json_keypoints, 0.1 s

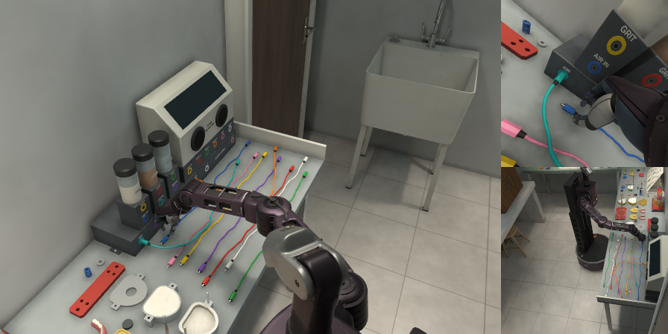R 688 -213 50, -2 7 -100, 98 22 0, 10, tips 13 23 105, 13 55 106, 6 36 63, -8 34 55, -18 32 50. Base. Camera -97 304 1012, 51 -60 -62, -76 -65 0
{"arm": {"points": [689.9, -220.8, 169.2, 673.5, -216.2, 49.5, 702.4, -209.8, 49.5], "thumb": [12.7, 23.3, 104.6], "index": [13.0, 54.8, 105.5], "middle": [5.7, 36.2, 62.5], "ring": [-8.4, 34.2, 55.3], "little": [-17.9, 32.4, 50.2]}, "base": [0.0, 0.0, 0.000]}

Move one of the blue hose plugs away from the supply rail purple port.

{"arm": {"points": [691.2, -220.5, 165.3, 674.5, -216.0, 45.7, 703.6, -209.2, 45.6], "thumb": [12.6, 23.3, 104.6], "index": [13.1, 54.7, 105.5], "middle": [5.7, 36.2, 62.7], "ring": [-8.5, 34.2, 55.4], "little": [-17.6, 32.5, 50.2]}, "base": [0.1, 0.1, 0.000]}
